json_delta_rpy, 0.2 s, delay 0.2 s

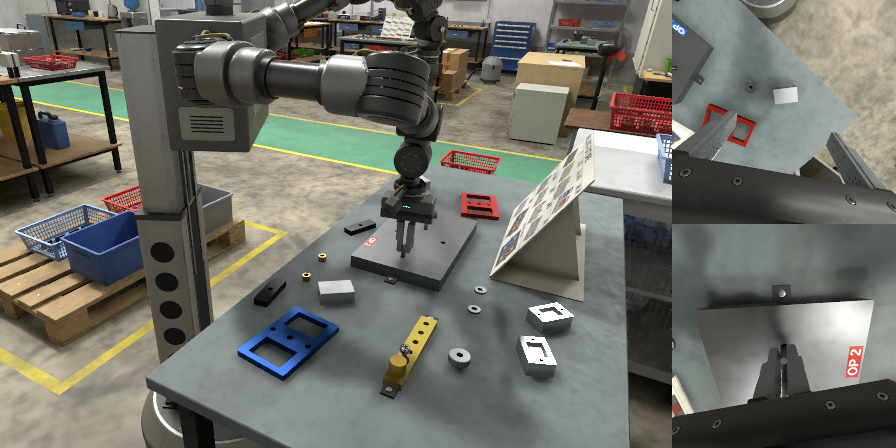R 481 -245 908, 0 0 -100, -95 31 0, 9. L 585 271 1125, 0 0 -100, 0 100 0, 110. Base. Camera 309 -1200 1422, 2 90 -44, 100 0 3

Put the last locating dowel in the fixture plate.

{"right": {"position": {"x": 0.2, "y": 0.6, "z": -4.5}, "grip": 0.00}}
